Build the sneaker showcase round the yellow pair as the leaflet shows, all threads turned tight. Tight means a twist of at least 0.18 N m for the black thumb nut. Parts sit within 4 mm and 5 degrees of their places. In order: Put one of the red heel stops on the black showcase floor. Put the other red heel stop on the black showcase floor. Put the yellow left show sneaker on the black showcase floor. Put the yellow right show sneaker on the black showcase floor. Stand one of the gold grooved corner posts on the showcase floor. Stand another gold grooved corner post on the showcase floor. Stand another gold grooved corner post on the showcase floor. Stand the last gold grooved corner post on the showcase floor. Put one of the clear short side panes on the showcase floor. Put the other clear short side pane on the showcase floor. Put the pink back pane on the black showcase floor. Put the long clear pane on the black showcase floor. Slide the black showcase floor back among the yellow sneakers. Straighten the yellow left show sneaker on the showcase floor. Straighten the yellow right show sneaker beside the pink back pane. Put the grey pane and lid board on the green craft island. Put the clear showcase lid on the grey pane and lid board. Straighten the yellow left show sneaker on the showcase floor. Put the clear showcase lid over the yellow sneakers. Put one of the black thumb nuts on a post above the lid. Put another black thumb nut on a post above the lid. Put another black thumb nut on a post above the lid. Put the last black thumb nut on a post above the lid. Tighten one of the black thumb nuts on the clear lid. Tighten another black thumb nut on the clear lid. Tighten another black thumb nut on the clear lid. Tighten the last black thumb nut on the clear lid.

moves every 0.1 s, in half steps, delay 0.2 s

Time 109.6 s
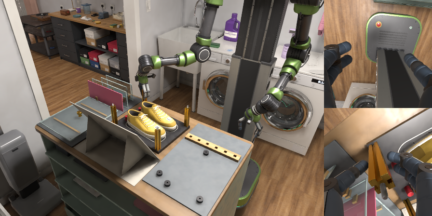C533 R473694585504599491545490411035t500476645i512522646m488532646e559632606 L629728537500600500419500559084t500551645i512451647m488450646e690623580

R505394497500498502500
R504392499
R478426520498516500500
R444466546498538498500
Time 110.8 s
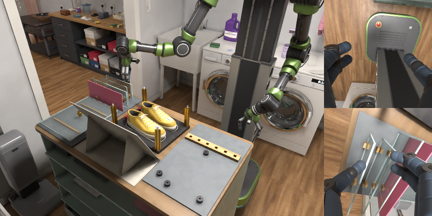C533 R444676609497599487479486403039t500472645i512527646m488528646e528622607 L629728537500600500419500559084t500551645i512451647m488450646e690623580

R455520544500538502500
R484532519
R504530503
hold
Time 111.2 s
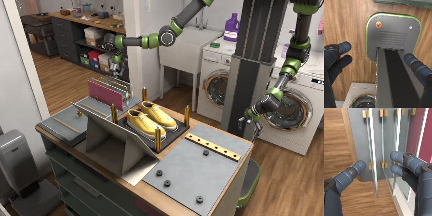C533 R428678623492599487444485419039t500472645i512527646m488528646e508609613 L629728537501600500419500559084t500551645i512451647m488450646e690623580

R504502499
hold
hold
R507506497t500503500i500497500m500496500
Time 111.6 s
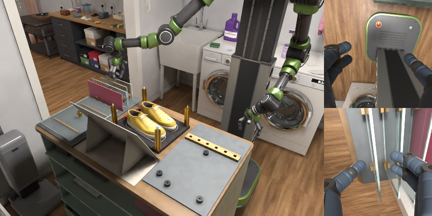C533 R428682623491599488442485420039t500472645i512527646m488528646e508608613 L629728537500600500419500559084t500551645i512451647m488450646e690623580

R513516495t500504500i500496500m500495500
R513524495
R509524498t500504500i500496500m500496500
R504516501t500504500i500496500m500496500
